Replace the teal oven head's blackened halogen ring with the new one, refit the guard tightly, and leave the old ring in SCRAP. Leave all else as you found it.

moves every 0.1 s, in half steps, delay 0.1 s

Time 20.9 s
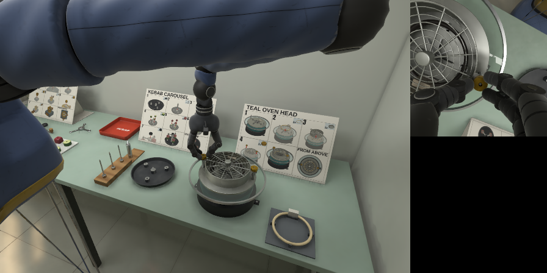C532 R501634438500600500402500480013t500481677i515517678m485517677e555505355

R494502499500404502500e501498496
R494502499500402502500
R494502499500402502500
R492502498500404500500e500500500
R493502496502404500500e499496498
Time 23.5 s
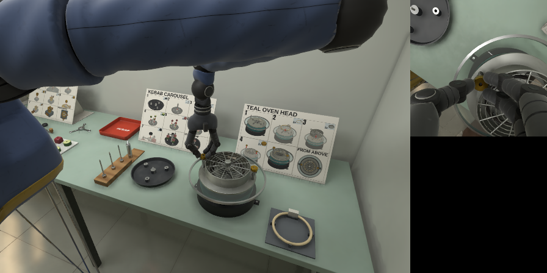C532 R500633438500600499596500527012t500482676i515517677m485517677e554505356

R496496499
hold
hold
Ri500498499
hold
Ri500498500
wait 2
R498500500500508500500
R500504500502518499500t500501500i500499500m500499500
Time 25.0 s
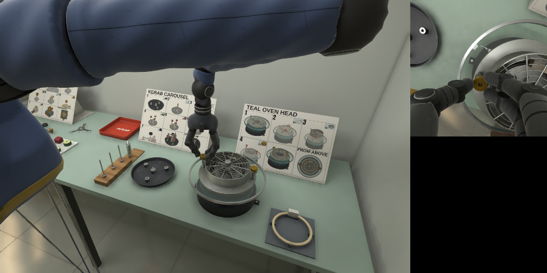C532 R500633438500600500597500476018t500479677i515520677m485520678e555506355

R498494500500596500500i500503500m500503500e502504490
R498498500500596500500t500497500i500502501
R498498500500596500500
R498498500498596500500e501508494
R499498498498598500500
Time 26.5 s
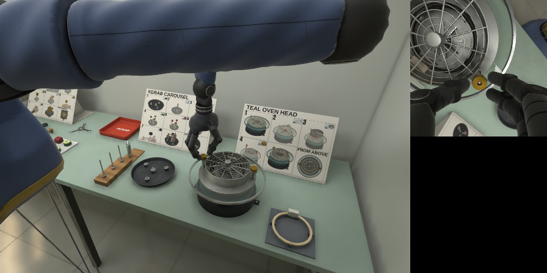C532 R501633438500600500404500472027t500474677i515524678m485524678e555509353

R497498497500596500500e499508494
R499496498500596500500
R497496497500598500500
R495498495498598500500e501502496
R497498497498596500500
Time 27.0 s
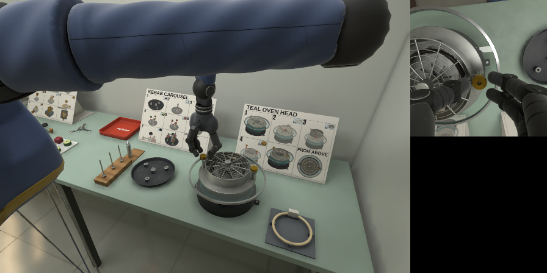C532 R501633437500600500424500565027t500474677i515524678m485524678e555511352

R496498499500596500500
R494500499500598500500e499508494
R494500499500598498500
R496498499500598498500
R496498499500594500500e502504490
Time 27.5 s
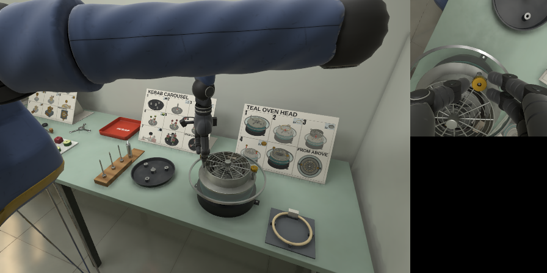C532 R500633437501600500504500600027t500474677i515524678m485524678e555512352

R496500499500580500500
R496500499500562500500
R496500499500534500500
hold
hold
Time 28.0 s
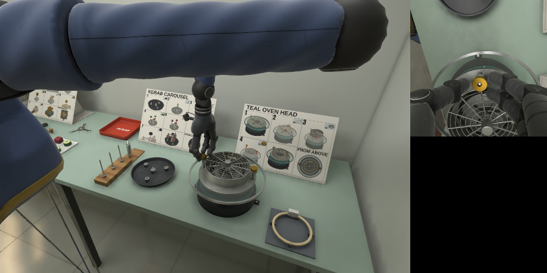C532 R500634438500600500556500583027t500474677i515524678m485524678e555512353

R497498497500496500500t500505500i500495500m500497501
R497498497500492500500m500496501
R496498499500490500500t500505500i500494500m500495500
R496496499500490500500t500505500i500494500m500494500
R498496500500490500500t500501500i500494500m500494500
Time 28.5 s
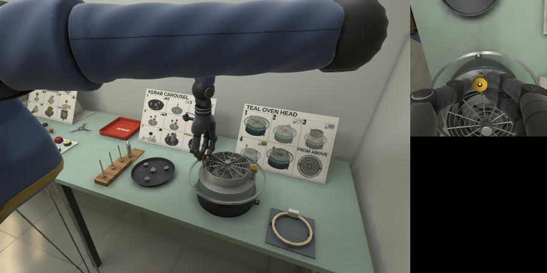C532 R500634437500600500551500586018t500479677i515519678m485520678e555513353

R498498500500490500500t500501500i500499500m500499500
R497498497500488500500t500505498i500497498m500497498
R497498497500486500500t500510496i500494497m500495497
R499498498500474500500t500513495i500491497m500492497e499496498
R498498500500456500500t500511496i500492497
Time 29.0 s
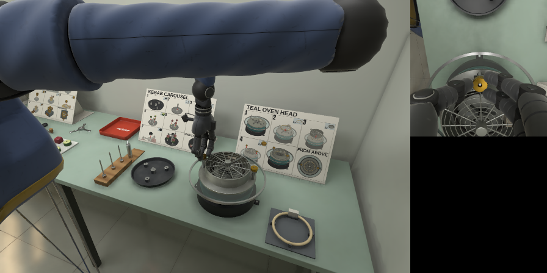C532 R500634437500600500541500591014t500480676i515517678m485518678e555512353

R498498500500434500500
R500498500502414500500e499502494
R500498500502404500500
R500498500500402500500e500498498
R500498500500404500500
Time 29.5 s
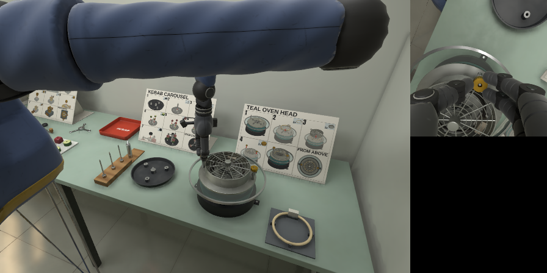C532 R501634437500600500471500596013t500481676i515516678m485517678e555512353

R498498501502404500500e499496498
R498498501502402500500
R498498501502402500500
R498498501500404500500e500500498
R498498501500404500500
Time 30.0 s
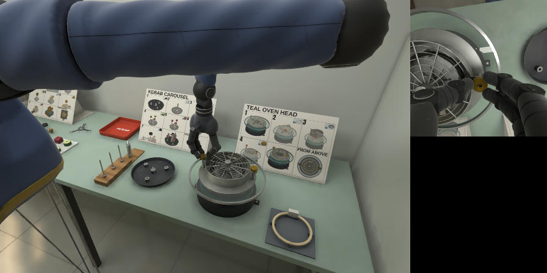C532 R501634437500600500407500537013t500481676i515516678m485517678e555511353

R496498501500402500500e500494500
R496498501502404500500
R496498501502404500500
R494498501500404500500e500500500
R494498501500402500500
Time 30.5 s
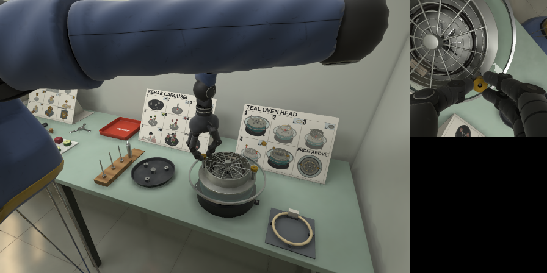C532 R501634438500600500413500450013t500481676i515516678m485517678e555509354

R494498501500402500500e500496500
R494498501501402502500
R494498499501404502500e499496496
R494498499500404500500
R492498498500404500500
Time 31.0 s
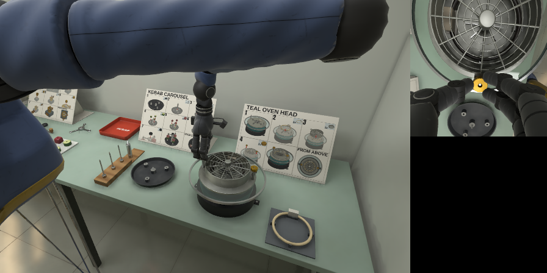C532 R501634438500600500485500401013t500481676i515516678m485517678e555508355

R492498498500404500500e500502498
R495498497502404500500e499496494
R495498497502404500500
R495498497500402500500
R495500497500404500500e501498496
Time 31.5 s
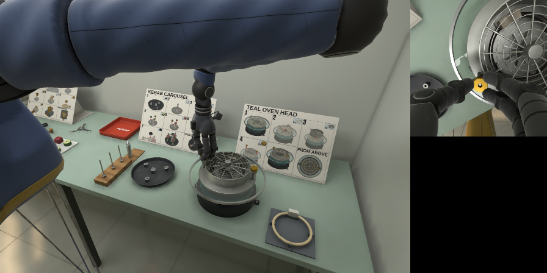C532 R500634438500600500568500427013t500481676i515516678m485518678e555507355

R495500497500404502500
R497498495500404502500
R497498495500406500500e502498492
R497498495500420500500
R497500497500438500500
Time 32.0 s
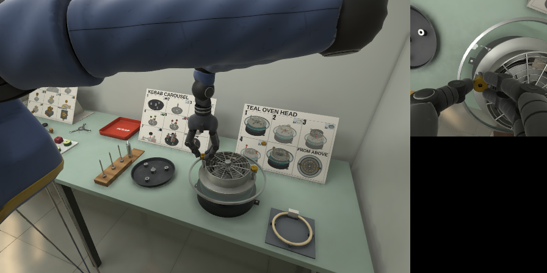C532 R500634438500600500600500505013t500481676i515516678m485518678e555506356

R499500498500466500500
R499498498500488500500
hold
hold
R499498498500510500500t500508497i500495498m500494497
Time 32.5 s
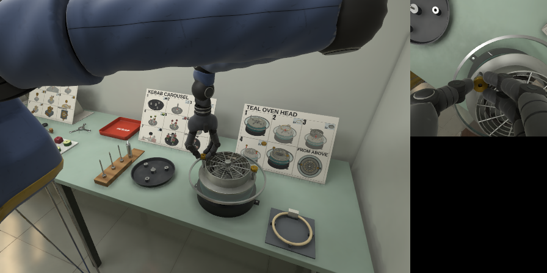C532 R500634438500600500596500528013t500481676i515516678m485518678e555506356

R499498498500520498500t500503499i500498499m500498499
R498496500500540498500t500499500i500501500m500501500e502500492
R496494499500560500500t500498500i500502500m500502500
R496492499500578500500t500497500i500504500m500503500e499504494
R498492500500590498500t500496500i500504500m500504500e502502490
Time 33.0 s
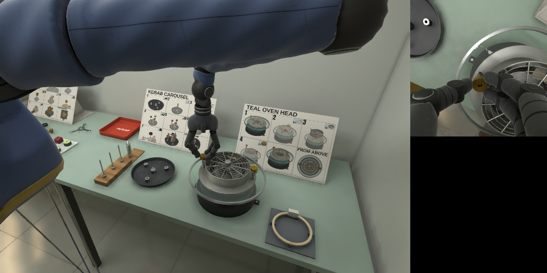C532 R500634438500600500600500493018t500479677i515518678m485520678e555506355

R498494500500596498500i500506500m500504500e502500492
R498496501500598500500i500504500
R498496501500598500500t500499500
R498496500498598500500
R498496500498596500500e501504494
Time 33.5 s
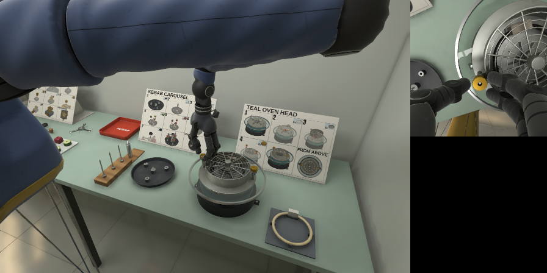C532 R500633438500600500557500418026t500475677i515524678m485524678e555507354

R498498500500598498500
R498498500500598498500e499504496
R499498498500596500500
R499496498500596500500
R499496498498598500500e501506496
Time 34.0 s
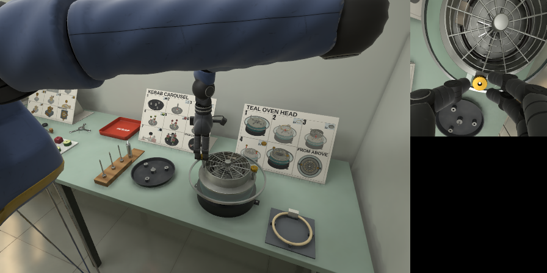C532 R500633438500600501480500402026t500475677i515524678m485524678e555508354

R499498498498598500500
R498498500500598498500
R499498498500596498500e499508494
R497496497500596500500
R497496497500598500500e499504494
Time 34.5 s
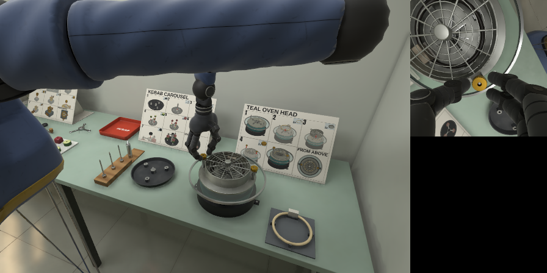C532 R501633438500600500407501464026t500475677i515524678m485524678e555509353

R497498497498598500500
R496496499500596500500
R497496497500596500500e500504492
R497498495500596500500
R497498497500598500500
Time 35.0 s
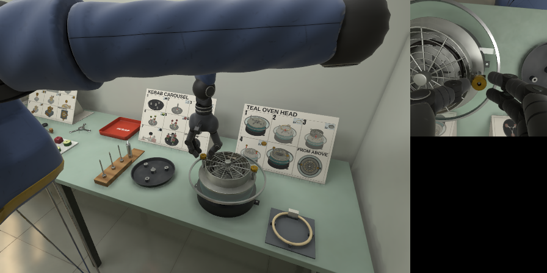C532 R501633438500600500414500550026t500475677i515524678m485524678e555510352

R497498497498598500500e501504494
R497498497498598500500
R496498499500598498500
R494500499500598498500e502506492
R494500499500598500500
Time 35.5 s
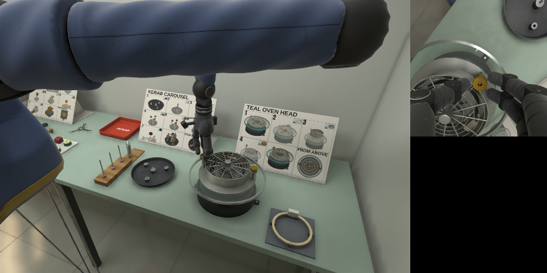C532 R501633437500600500487500599026t500475677i515524678m485524678e555511352

R496500499500594500500
R496500499500580500500e502502492
R496498499500562500500
R496498499500534500500
hold
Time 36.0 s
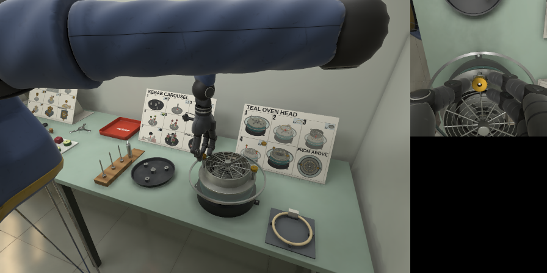C532 R500634437500600500555500583026t500475677i515524678m485524678e555512353

hold
R496496499
hold
hold
R498496500500496500500t500505500i500496500m500495500
R498498500498492500500
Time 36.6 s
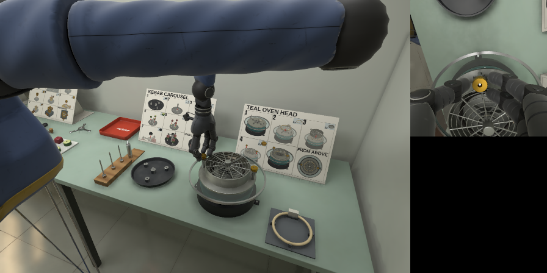C532 R500634437500600500556500583025t500476677i515523678m485523678e555512353

R498498500498492500500t500505500i500496500m500495500
R496498499500492498500t500501500i500496500m500495500
R496496499500490498500i500496500m500495500
R498498500500490500500i500496500m500499500
R498498500500488500500t500503499i500499500m500498499
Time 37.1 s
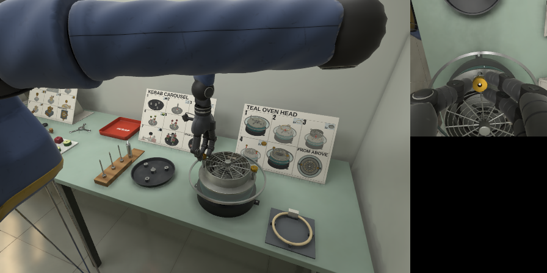C532 R500634438500600500548500587017t500478677i515518678m485518679e555512354

R496498499500484500500t500508497i500497499m500496498
R496498499500472500500t500510497i500496498m500494498
R498498500502458500500
R498498500502434500500e501500488
R500498500500414500500t500509497i500496499m500494498
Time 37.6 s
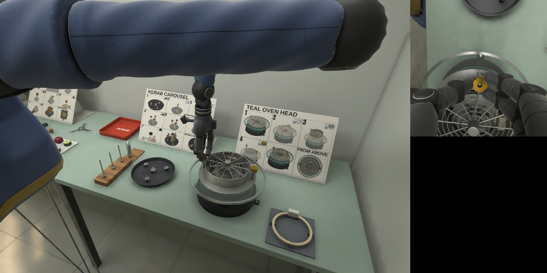C532 R500634437500600500516500599014t500480677i515517677m485517678e555512353

R500498500500404500500t500510496i500495498m500493497e498496500
R500498500500402500500t500511496i500494498m500492497
R498498500500404500500
R498498501500404502500e501500494
R498498501500402502500
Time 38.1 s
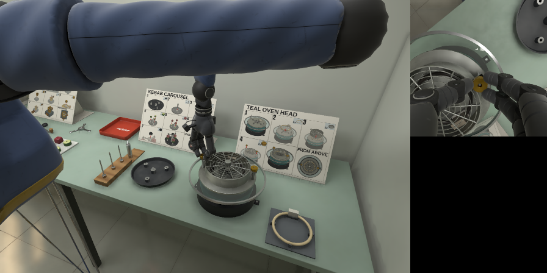C532 R501634437500600500433500575014t500480677i515517677m485517678e555511353

R498498501500402500500e500494500
R498498501500402500500
R498498501500402500500
R498498501502404500500e499498496
R496498501502404500500
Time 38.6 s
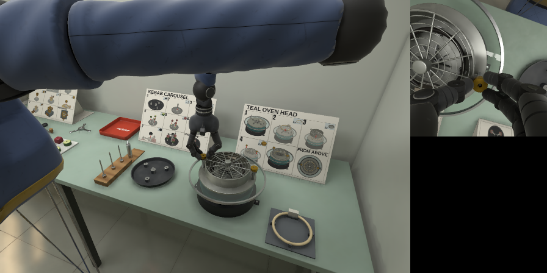C532 R501634438500600500400500494014t500480676i515517677m485517678e555510354

R496498501500404500500
R496498501500404500500e500498498
R496498501500402502500
R494498501500402502500
R494498501500404500500e500500500
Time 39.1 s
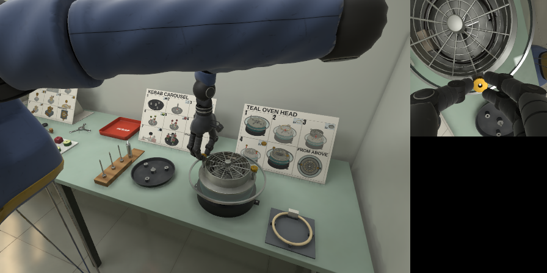C532 R501634438500600499443499418014t500481676i515517677m485517678e555509355

R494498499502404500500
R494498499502402500500e499494498
R494498499500404500500
R494498499500404500500
R494498499500402500500e501498496
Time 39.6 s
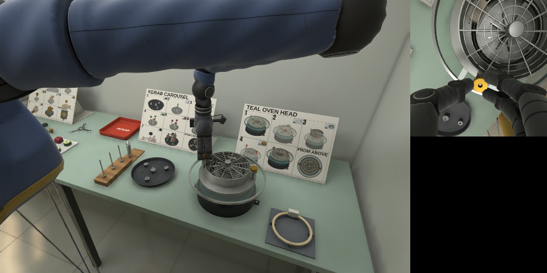C532 R500634439500600500529500404014t500481676i515517678m485517678e555507356

R497498497500404500500
R497498497500404502500
R497498497500404502500e502500490
R497498497502402500500
R497498497502402500500e499496494
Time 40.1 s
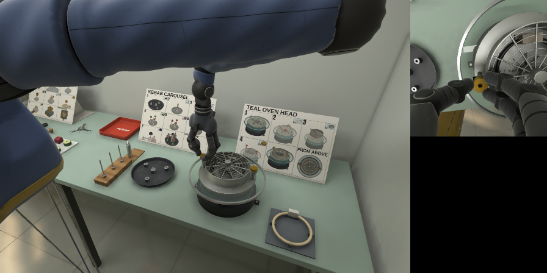C532 R500634438500600500593500463014t500481676i515517677m485517678e555506356

R497498497500406500500
R499498498500420500500
R499498498500438500500
R499498498500466500500
hold
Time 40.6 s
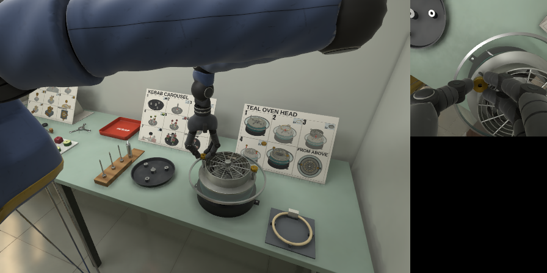C532 R500634438500600500597500526013t500481676i515517677m485517678e555506356

R498498500
hold
R498498500500502500500t500508497i500495498m500494498
R498498500500508500500t500503499i500498499m500498499e501496494
R498498500500520500500t500499500i500501500m500501500
R498496500500538500500t500498500i500503500m500502500
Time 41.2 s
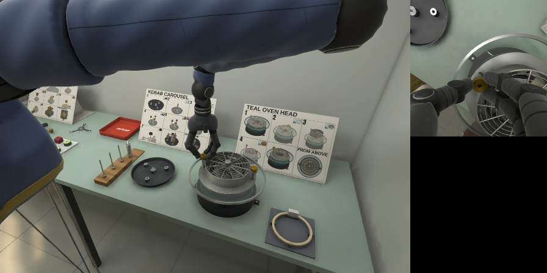C532 R500634438500600500598500520015t500479677i515517677m485518678e554505356

R498494500500558500500t500497500i500504500m500503500
R496492499500578500500t500496500i500505500m500504500e500506492
R496490501500590500500i500503500e499502494
R498492501500596498500i500502500e502502492
R498496501499596498500i500501501m500502500e504506493
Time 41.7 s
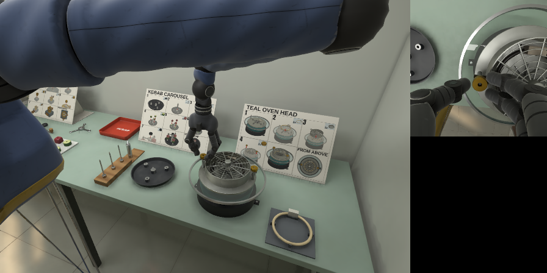C532 R500633438500600500587500451025t500475677i515522677m485523678e555506355

R498498500498598500500i500502501
R498498500500598500500e500510492
R498496500500596498500
R498496500500596498500
R498496500500598500500e499506494
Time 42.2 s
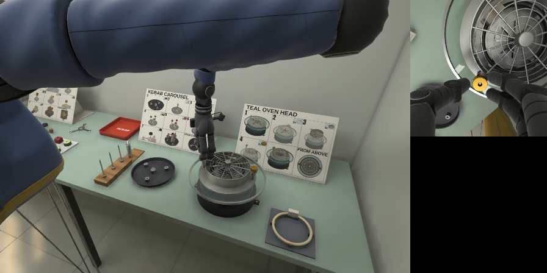C532 R500633439500600500516500401026t500475677i515524678m485524678e555507355

R499498498498598500500
R499498498498596500500
R499498498499596498500e501508494
R500496500500596498500
R498496500500598498500e502504490
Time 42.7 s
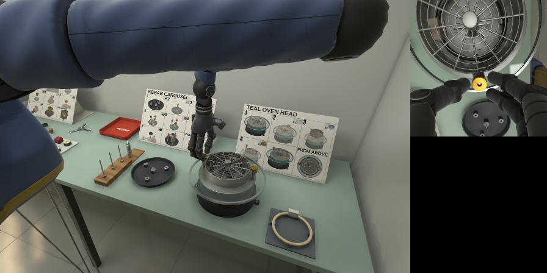C532 R501633438500600500432500426026t500475677i515524678m485524678e555509354

R497496497500598500500
R497498497500596500500e499504494
R497500495498596500500
R497496497498596500500
R497496497500598500500e500506490
